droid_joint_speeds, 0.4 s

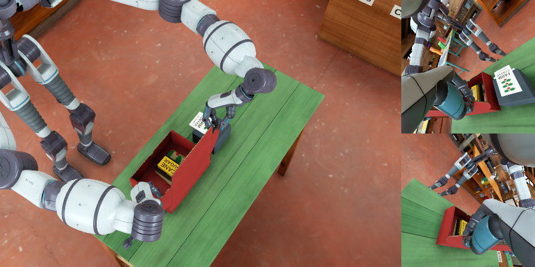R joints 95 25 -63 48 108 -108 -140, 835 -169 234, 16 39 -91, -93 37 -1, 0, tips 22 47 152, 29 63 153, 5 68 154. L joints 101 28 -79 48 122 -103 -142, 833 182 234, 16 -38 -91, 92 39 0, 0, tips 22 -47 153, 33 -62 153, 6 -69 155. Torso joints 506. Base. Camera 1234 -491 1565, -28 40 -87, 81 58 0

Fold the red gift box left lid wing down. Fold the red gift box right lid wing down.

[-0.13, 0.25, 0.05, 0.48, 0.11, 0.40, 0.57, 1.00, 0.000, 0.000, 0.000, 0.000, 0.000, 0.000, 0.000, 0.000, 0.000, -0.05, 0.27, 0.00, 0.49, 0.09, 0.46, 0.53, 1.00, 0.000, 0.000, 0.000, 0.000, 0.000, 0.000, 0.000, 0.000, 0.000, 0.000, 0.000, 0.000, 0.000]
